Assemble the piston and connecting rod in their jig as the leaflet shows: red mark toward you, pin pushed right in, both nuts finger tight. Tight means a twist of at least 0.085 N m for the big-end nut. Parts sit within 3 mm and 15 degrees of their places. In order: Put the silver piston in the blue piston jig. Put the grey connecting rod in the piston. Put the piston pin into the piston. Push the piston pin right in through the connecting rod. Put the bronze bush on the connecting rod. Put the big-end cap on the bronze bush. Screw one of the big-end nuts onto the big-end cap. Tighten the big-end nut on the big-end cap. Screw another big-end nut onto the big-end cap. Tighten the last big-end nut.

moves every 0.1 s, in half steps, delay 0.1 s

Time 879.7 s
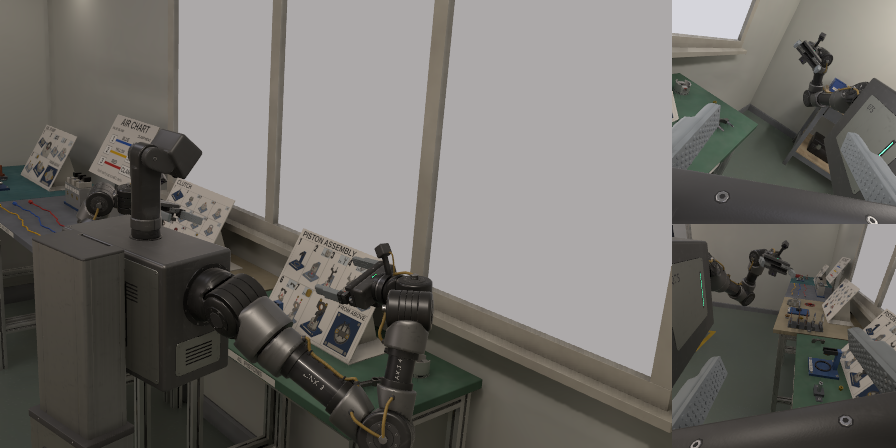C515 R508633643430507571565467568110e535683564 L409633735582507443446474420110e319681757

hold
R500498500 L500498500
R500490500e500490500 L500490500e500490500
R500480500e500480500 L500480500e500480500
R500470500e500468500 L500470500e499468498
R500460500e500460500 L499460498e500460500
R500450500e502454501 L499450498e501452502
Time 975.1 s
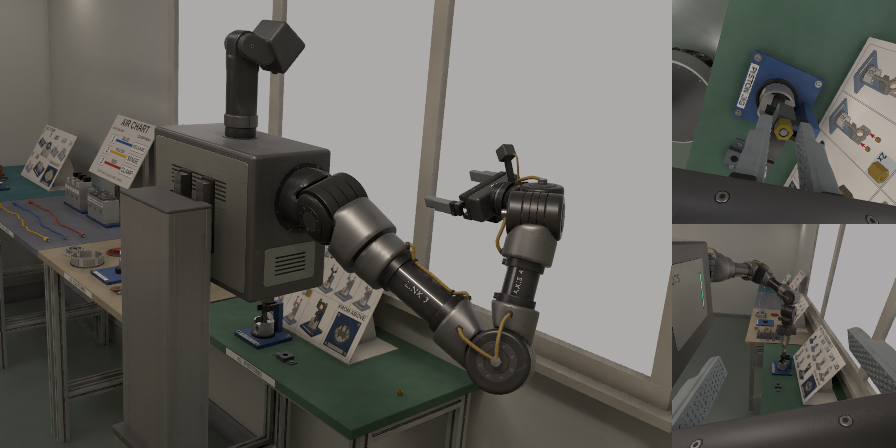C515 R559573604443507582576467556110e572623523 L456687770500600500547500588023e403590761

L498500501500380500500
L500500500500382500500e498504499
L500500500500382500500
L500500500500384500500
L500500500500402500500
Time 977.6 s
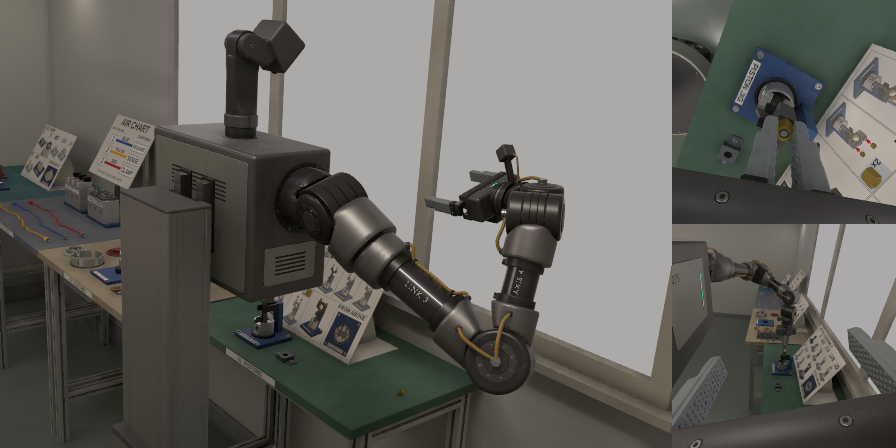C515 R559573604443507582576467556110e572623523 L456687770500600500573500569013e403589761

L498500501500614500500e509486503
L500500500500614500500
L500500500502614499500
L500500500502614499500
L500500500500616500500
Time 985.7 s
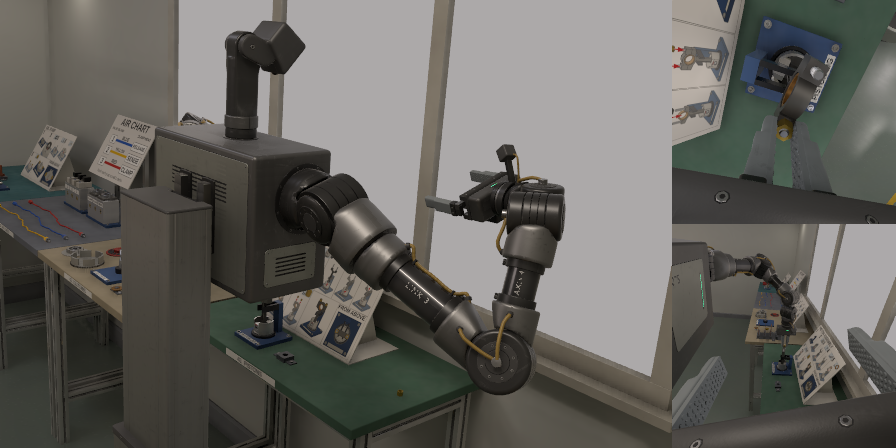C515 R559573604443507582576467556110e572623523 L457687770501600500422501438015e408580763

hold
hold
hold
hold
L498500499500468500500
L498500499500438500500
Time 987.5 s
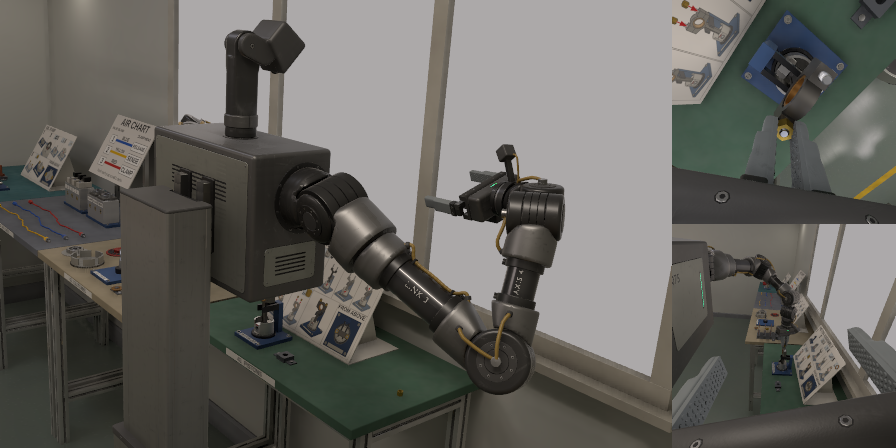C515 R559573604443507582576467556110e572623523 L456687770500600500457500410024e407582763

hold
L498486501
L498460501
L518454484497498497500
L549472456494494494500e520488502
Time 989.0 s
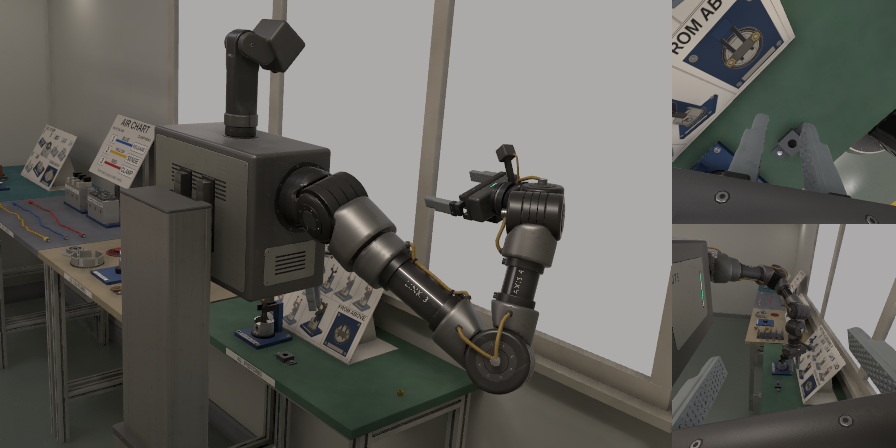C515 R559573604443507582576467556110e572623522 L500691733519598493471499404030e436590761

L586536424497490484500e566552469
L586542424497488482500e559556467
L584544424496486480500
L584546424497486478500
L582546425499486475500
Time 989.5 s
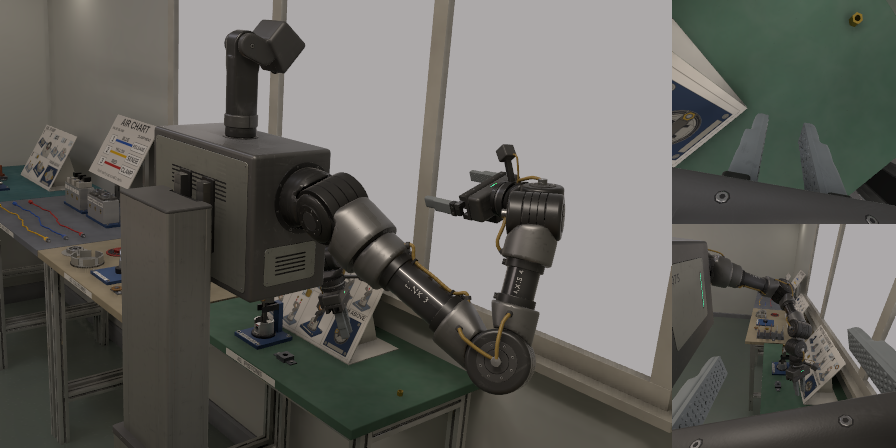C515 R559573604443507582576467556110e572623522 L524702712535593493483500402030e456607751

L580548426498484473500
L577550424497482470500
L577550424498482467500
L570544428499484469500e524574436
L557532441501486475500
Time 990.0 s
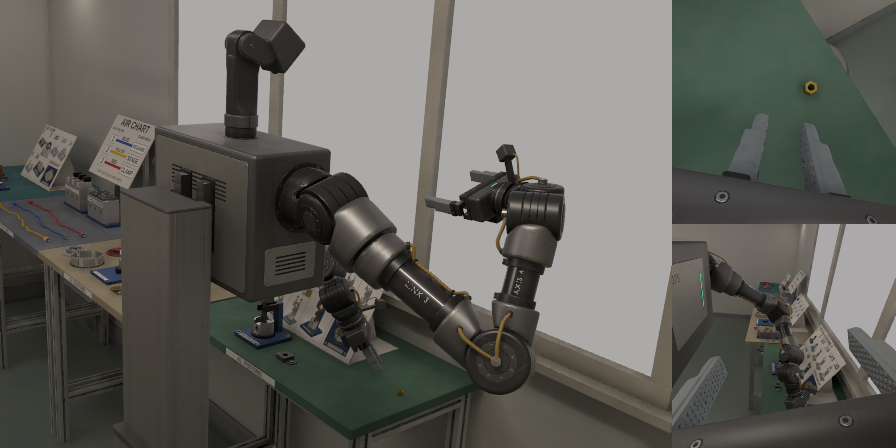C515 R559573604443507582576467556110e572623522 L544714693558582498497500400030e464627736

L540520461501490481500
L519510482
L504502499
hold
hold
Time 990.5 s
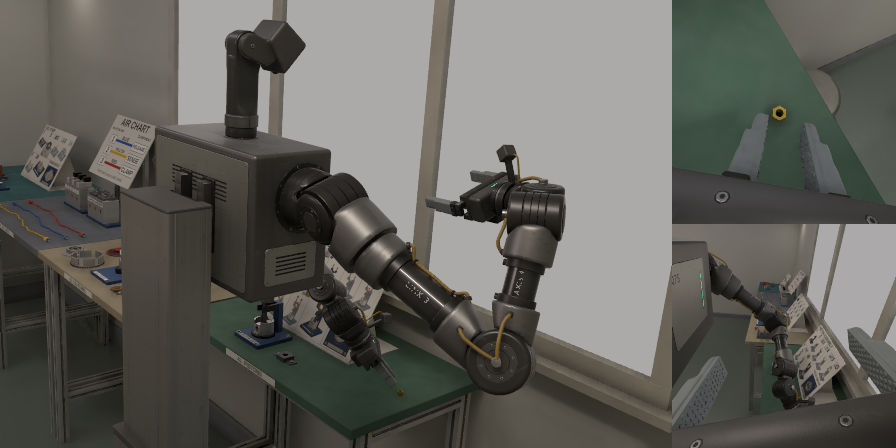C515 R559573604443507582576467556110e572623522 L549717687564577501502500400030e466632730

hold
hold
L511510501500492500500
L520520502500482500500
L523526501500478500500
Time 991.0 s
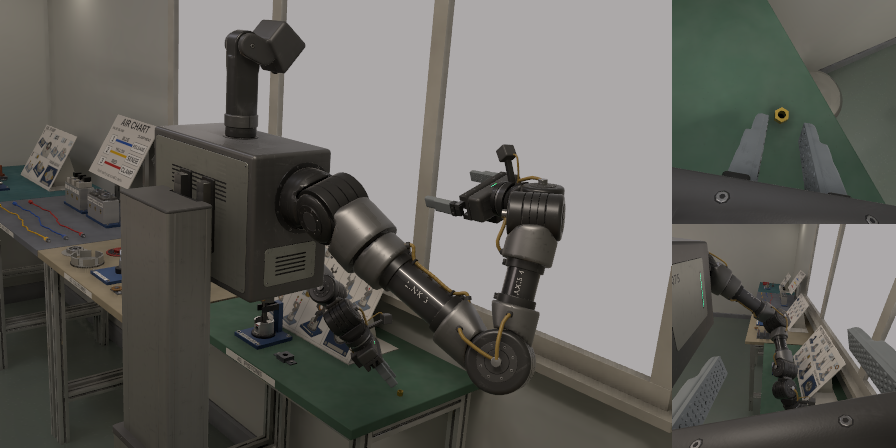C515 R559573604443507582576467556110e572623523 L551719688564577505507500400030e467634728

L524524503499478498500
L524524503
L520522502500494500500
L513514502
L505508503
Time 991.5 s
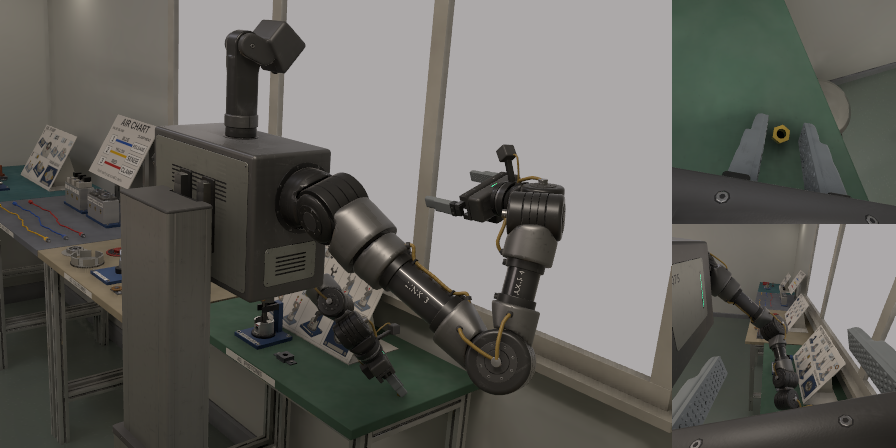C515 R559573604443507582576467556110e572623522 L556725688563577511518500402030e470638720

L502502501
hold
hold
L500500500500500500471
hold
hold
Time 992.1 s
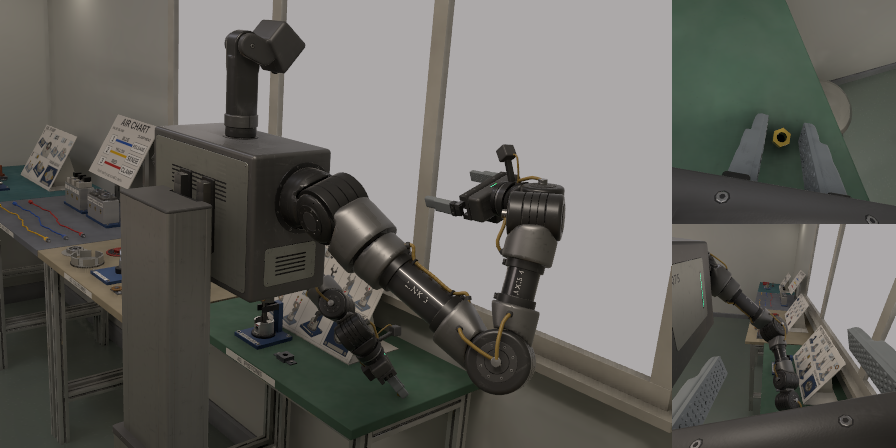C515 R559573604443507582576467556110e572623523 L557725689563577511518500402025e471638720

hold
hold
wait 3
L498474501500502500500
L492448507
L465438529498506501500
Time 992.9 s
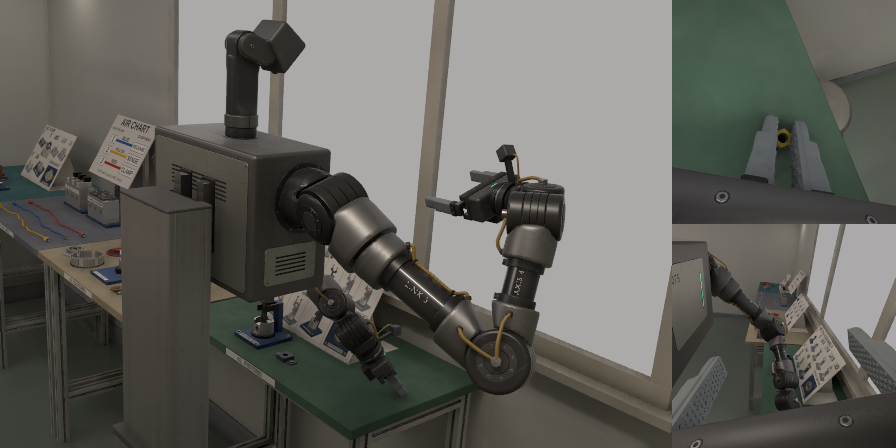C515 R559573604443507582576467556110e572623523 L557722689563577511517500401013e470636723

L437446553499510502500
L420452566499510502500
L418454569498508501500
L417454569498506501500
L418454567498506501500
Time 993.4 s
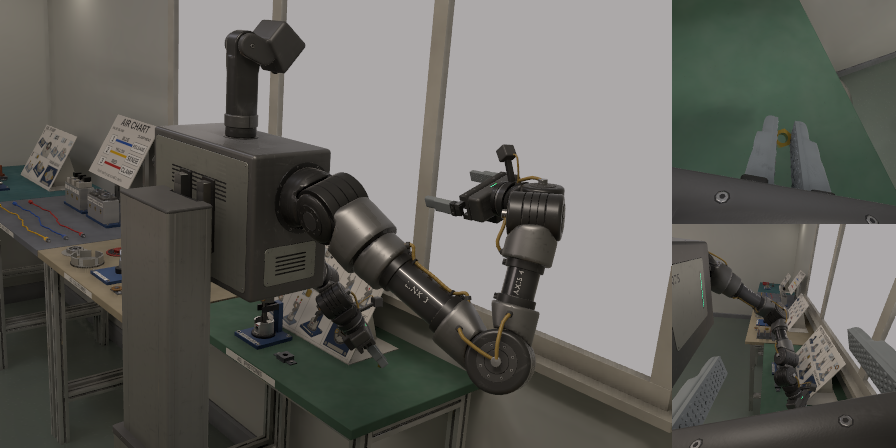C515 R559573604443507582576467556110e572623523 L540708702563577506510499401013e452625744

L418454567498506501500
L417456569e408444555
L418458569500504500500
L419458571500506500500
L417458569500506500500
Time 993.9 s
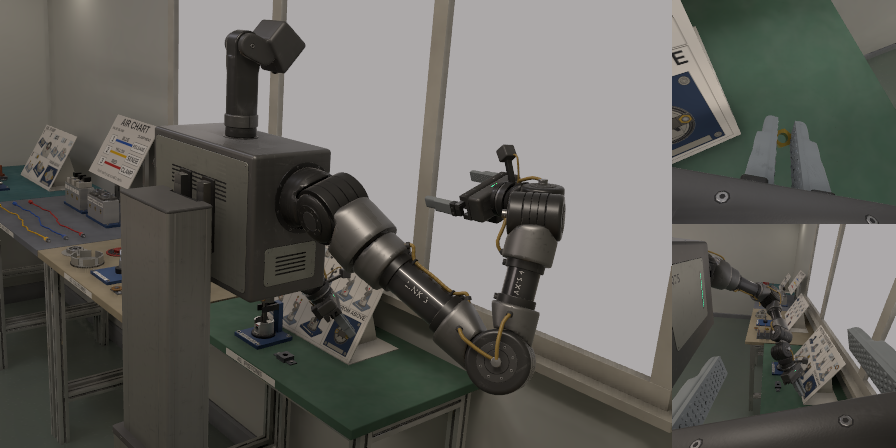C515 R559573604443507582576467556110e572623523 L519697719563577503506498400013e428611757

L416458567500506500500
L413462566
L413466566500504500500
L411470565500504500500e397450498
L410474567502504499500e399450491
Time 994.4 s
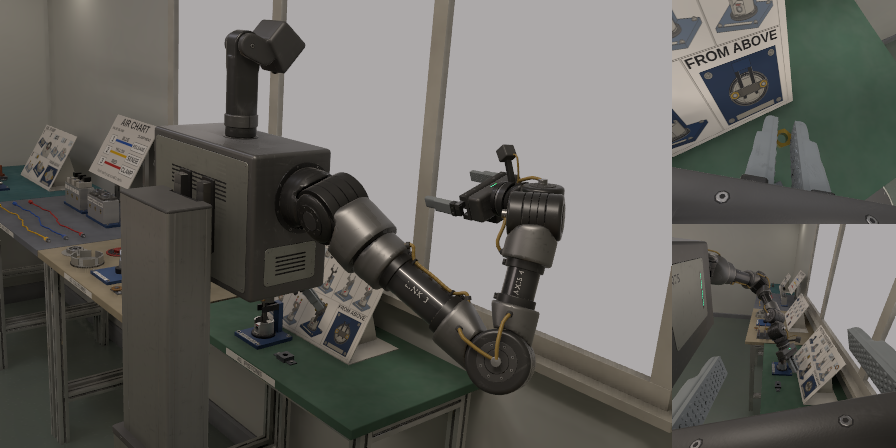C515 R559573604443507582576467556110e572623523 L497687736563577500502499400013e400598759

L409476565
L408480563499502498500
L405480565499502498500
L408480561
L422482553502500499500
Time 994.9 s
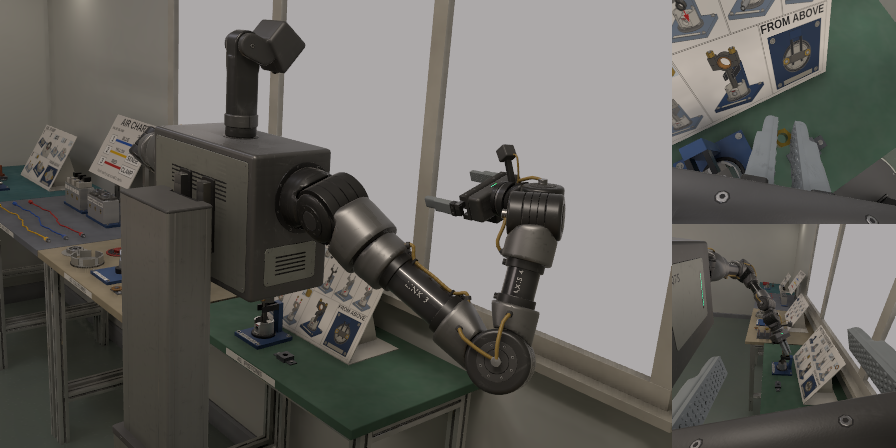C515 R559573604443507582576467556110e572623523 L473681753564577499499499400013e376589753

L439488541
L465492523
hold
L501500502
hold
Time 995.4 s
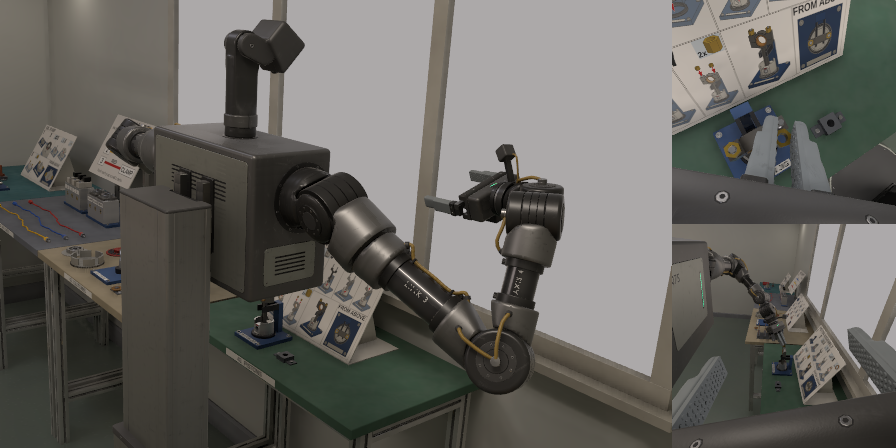C515 R559573604443507582576467556110e572623523 L462679760564576500499500400013e369586749

hold
L515508502
L530514501
L530516501501500502500
L517514501501500502500
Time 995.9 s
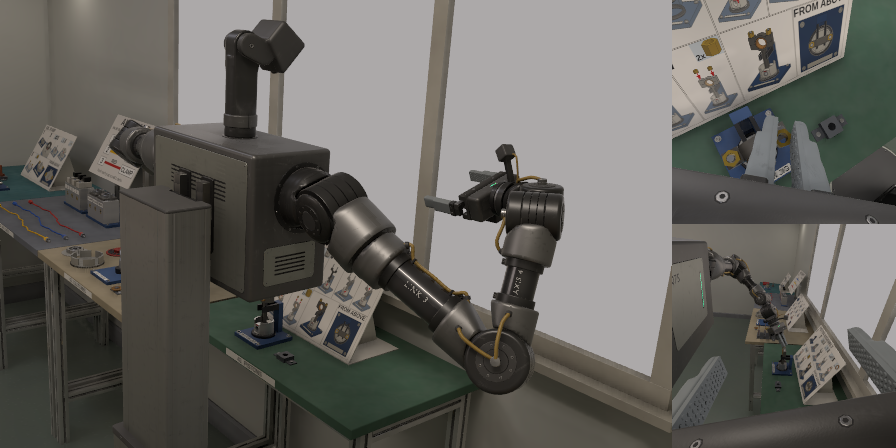C515 R559573604443507582576467556110e572623522 L466681760564577499499500400013e374588752

L504512501
L498512499
L498516499
L498520501
L496520501
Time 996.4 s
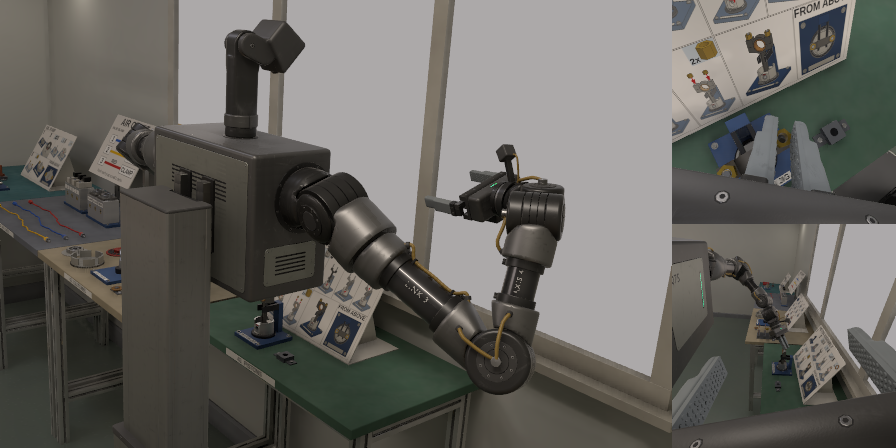C515 R559573604443507582576467556110e572623522 L468683760565576499499500400013e375589752

L497520503
hold
hold
hold
L494506502
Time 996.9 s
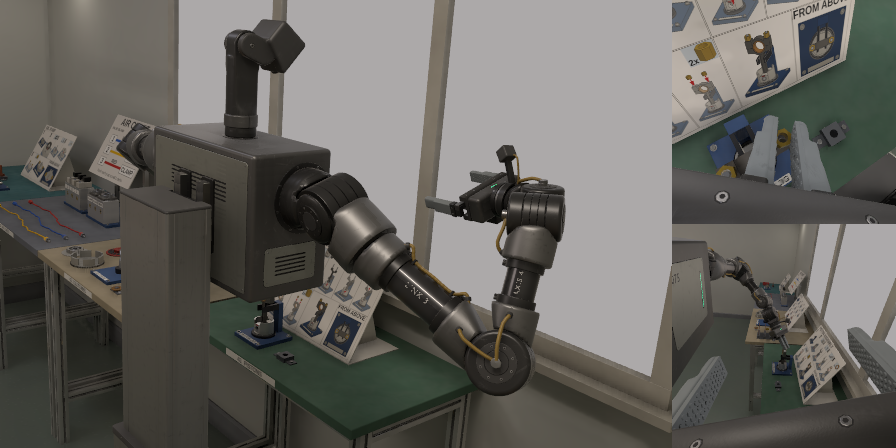C515 R559573603443507582576467556110e572623522 L468683760565576500499500400013e376589752

L492492502
L478480503
L468472499
L472478496499500498500
hold
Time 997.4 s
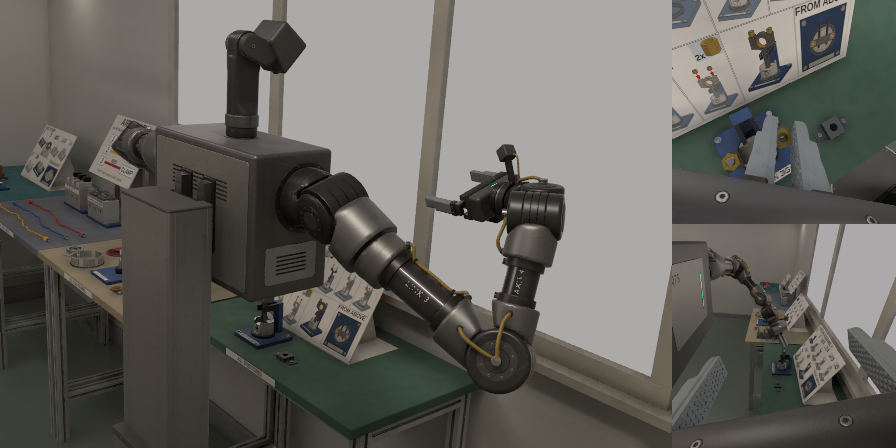C515 R559573605443507582576467556110e572623523 L463680760564577500500500400013e370586749

hold
hold
L501502502
hold
hold
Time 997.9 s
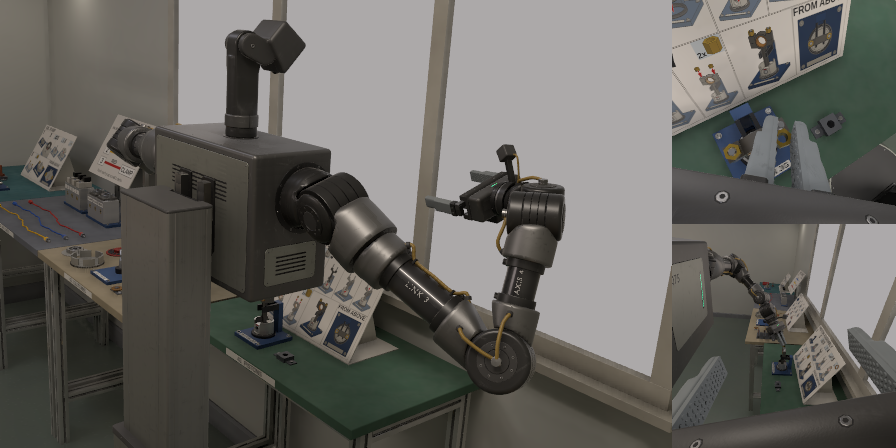C515 R559573604443507582576467556110e572623523 L463679760564577499499500400013e370586749

L498498499
L498500499
L498500501
hold
hold
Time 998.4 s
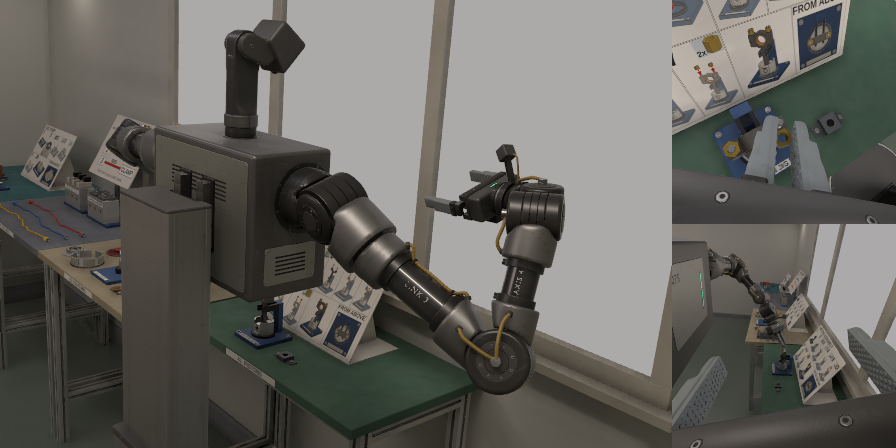C515 R559573604443507582576467556110e572623523 L462679760564577499499500400013e369586749

hold
L515506502
L530514501
L530516501
L517514501
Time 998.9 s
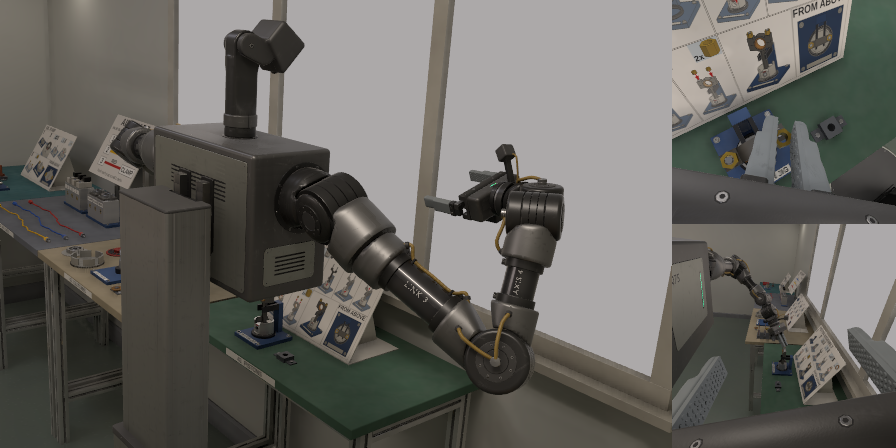C515 R559573604443507582576467556110e572623522 L466681760564577499499499400013e373588751

L507512502502500499500
L500512500
L498516499e512500507
L498518499e512500507
L501512502e509506503
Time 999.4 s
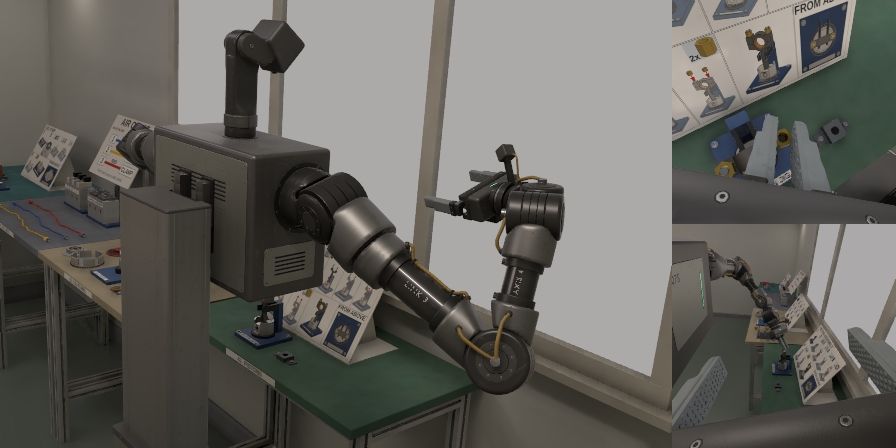C515 R559573604443507582576467556110e572623523 L467685760565576500499500400013e376589753

hold
L498502501
hold
hold
L498502501501500502510
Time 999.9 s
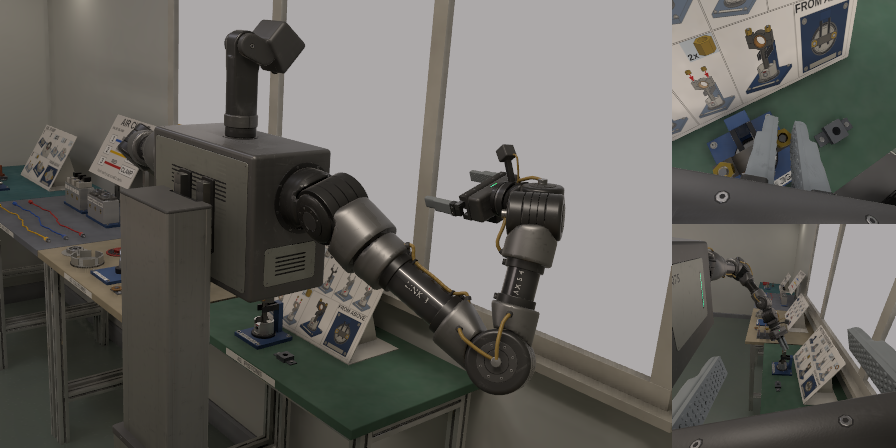C515 R559573604443507582576467556110e572623522 L467685760565576500499500400013e376589753

hold
hold
hold
L500500500499500509500
L499500498499500523500
L499500498500500534500
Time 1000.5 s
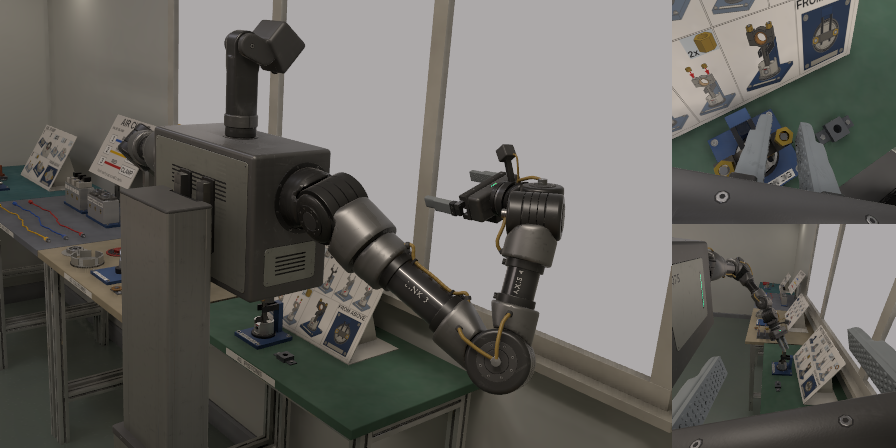C515 R559573604443507582576467556110e572623523 L466686760563578500499500400023e377589753

L500502500501500539500
L498502501502500541500
L498502501500502542500
L496502501500500542500
L496500501500500542500
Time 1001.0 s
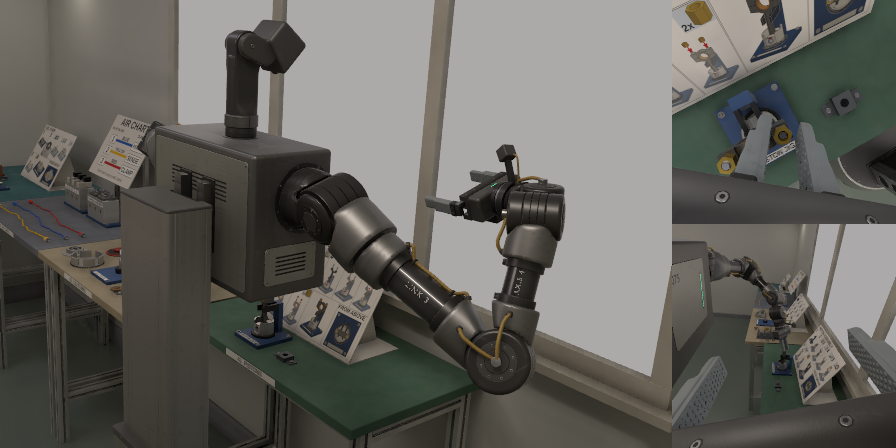C515 R559573604443507582576467556110e572623523 L466686760532595499499500400023e393587760

L496500499502500541500
L498500499502500541500
L498500501500476534500e585492510
L498500501497430518500
L498500499497396505500
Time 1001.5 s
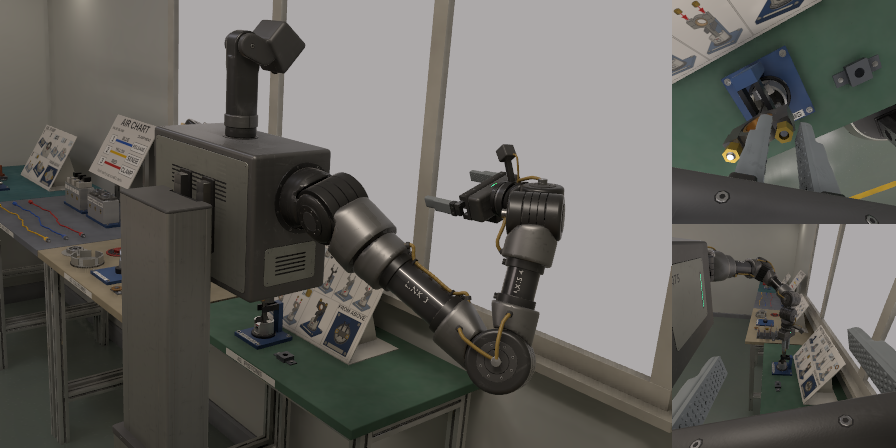C515 R559573604443507582576467556110e572623522 L465686760501600500511500401023e413585763

L498500499500382500500e502508499
L498500501500382500500
L502500499500382500500
L502500499500380500500
L502500499501380502500
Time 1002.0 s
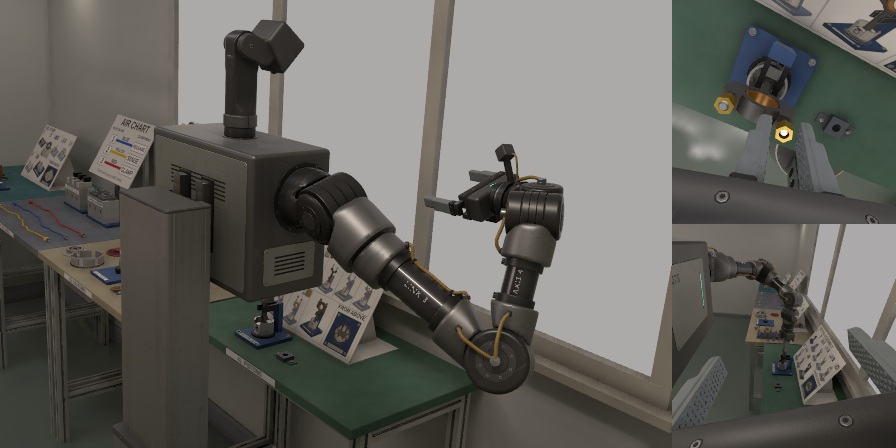C515 R559573604443507582576467556110e572623522 L465686760500600500590500457023e412588763

L498500501500380500500e498508499
L498500501500382500500
L498500501500380500500
L500500500500382500500
L500500500500380500500e498508499
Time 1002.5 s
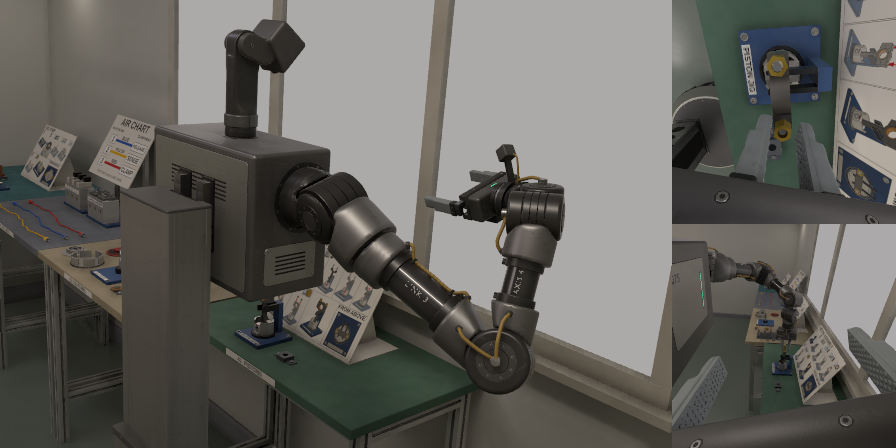C515 R559573604443507582576467556110e572623522 L465686760500600500582500557023e411591762

L502500499500380500500
L499500498500380500500
L499500498500382500500
L500500500500382500500e502506499
L500500500500382500500
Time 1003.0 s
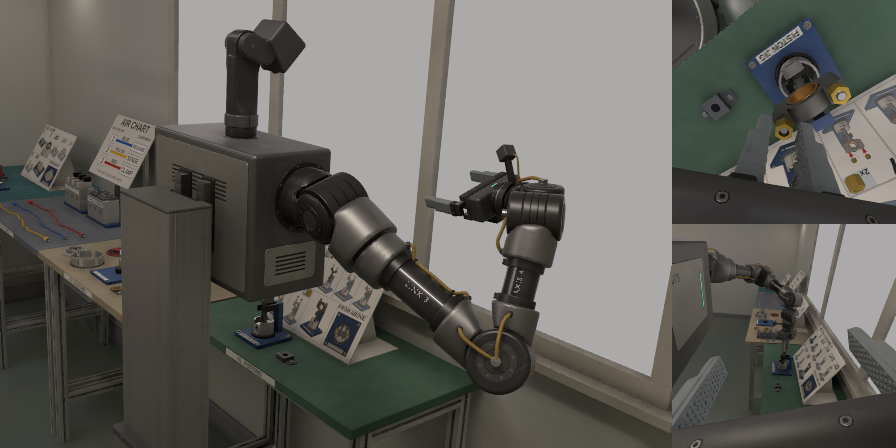C515 R559573604443507582576467556110e572623523 L465686760500600500492500600023e410593762

L501500502500382500500
L500500500500380500500
L500500500500404500500
L499500498500450500500
L500500500500484500500
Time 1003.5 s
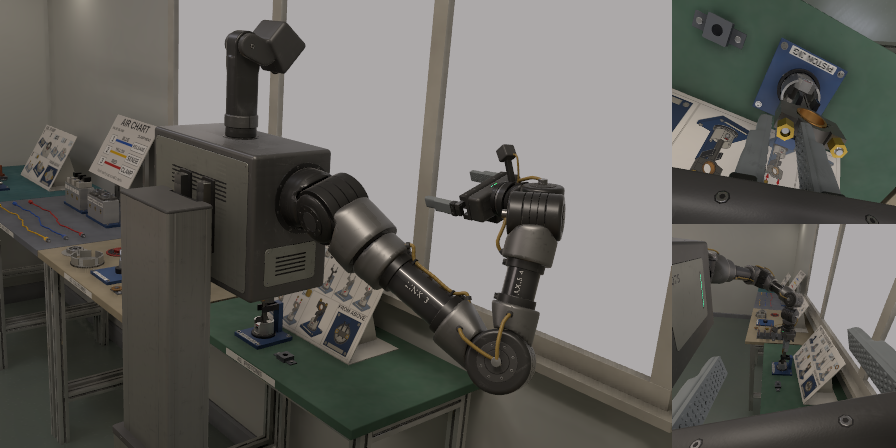C515 R559573604443507582576467556110e572623523 L465686760500600500415500553023e409595761

hold
hold
L500500500500502500477
hold
hold
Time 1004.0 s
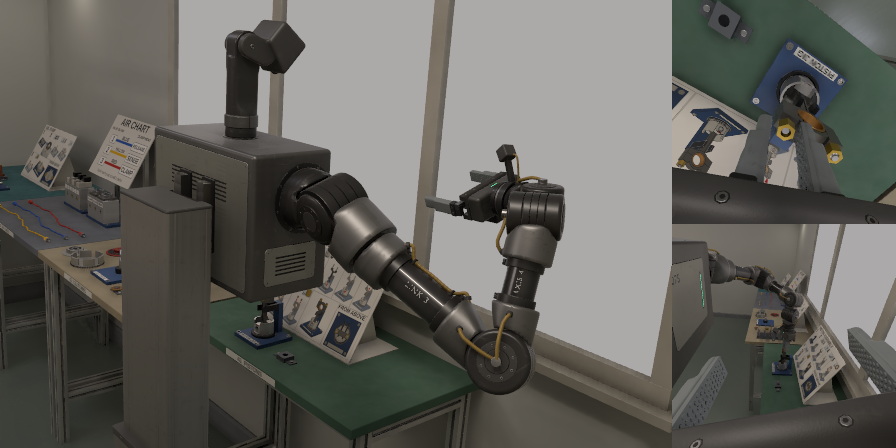C515 R559573604443507582576467556110e572623523 L465686760500600500414500551019e409595761

hold
L500498500
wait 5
L502498499
hold
hold
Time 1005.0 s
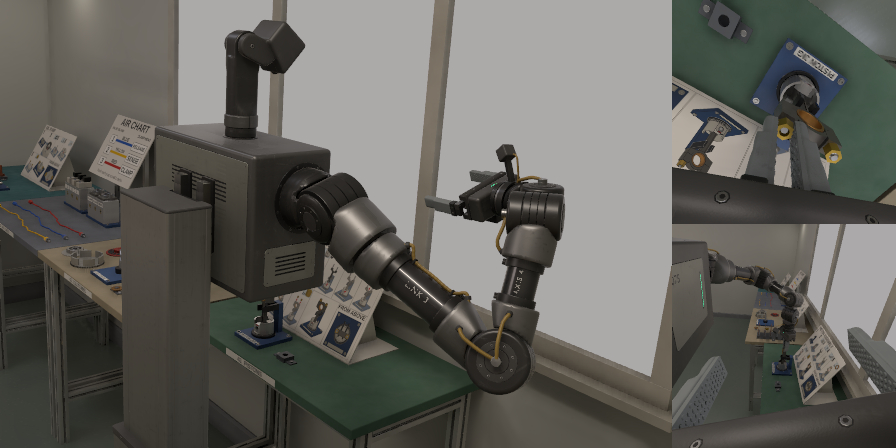C515 R559573604443507582576467556110e572623523 L465686760500600500414500551013e410595761

hold
L500498500500544500500e501490502
L500498500500588500500
L500498500500612500500
L500498500500610500500
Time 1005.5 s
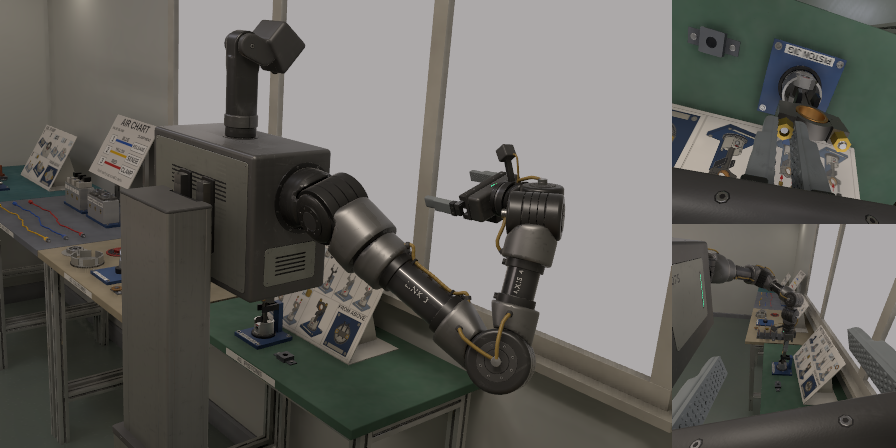C515 R559573604443507582576467556110e572623523 L465686760500600500448500585013e410594762

L500498500500612500500e505486503
L500498500500612500500
L500498500502612499500
L500498500502612499500
L500498500500612500500
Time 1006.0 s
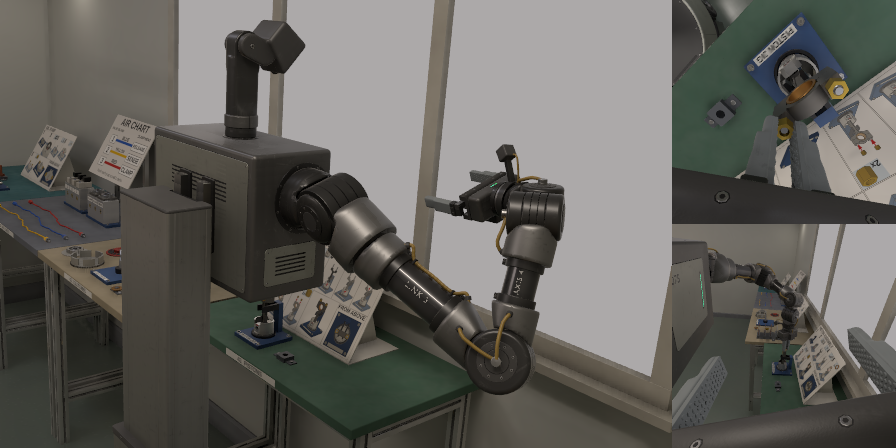C515 R559573604443507582576467556110e572623523 L465686760500600500542500591013e411591762

L500498500500614500500e507486502
L500498500502612499500
L500498500502612499500
L498498501502614499500
L501498502500614500500
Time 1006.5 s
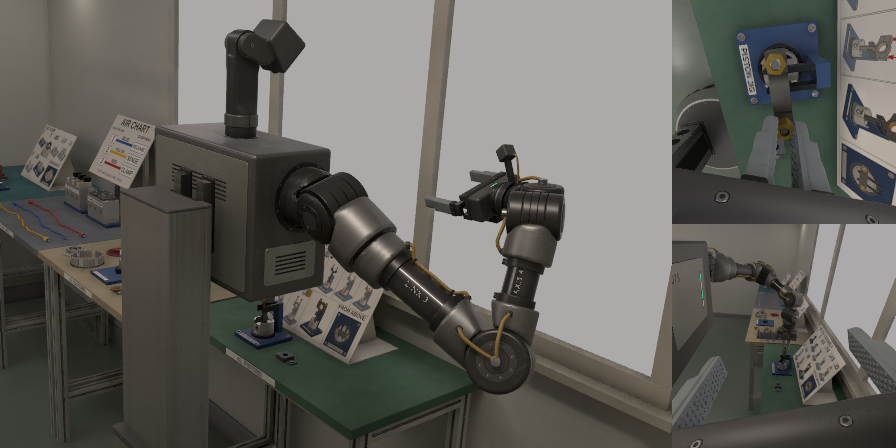C515 R559573604443507582576467556110e572623522 L465686760500600500599500514013e412589762

L501498502500612500500e507486502
L500498500502614499500
L500498500502612499500
L500498500502612499500
L500498500500612500500e509488501
